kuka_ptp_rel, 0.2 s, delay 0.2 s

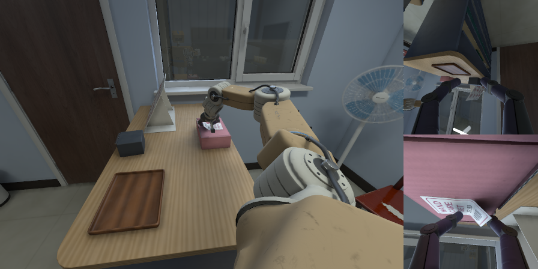R joints 113 77 -117 67 -53 -24 36, 435 -779 946, 39 -58 -72, 80 60 -5, 28, tips 0 -23 146, 0 22 147. L joints 94 33 -90 67 -49 38 -21, 534 109 987, 10 -80 -59, 96 24 -16, 38, tips 0 27 146, 0 -27 147. Torso joints 452. Base. Head -60 30. Camera 71 -80 1345, 43 -75 -51, -87 -50 0

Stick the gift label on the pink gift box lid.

R: PTP_REL {A1 -0.55, A2 1.04, A3 0.28, A4 0.31, A5 1.60, A6 1.27, A7 0.65}
R: GRIP(79.4)
R: SET_thumb({thumb_x 0.0, thumb_y -2.7, thumb_z 0.2})
R: SET_index({index_x 0.0, index_y 2.3, index_z -0.3})
L: PTP_REL {A1 0.03, A2 -0.19, A3 -0.09, A4 -0.27, A5 0.00, A6 0.09, A7 -0.03}
L: GRIP(37.5)
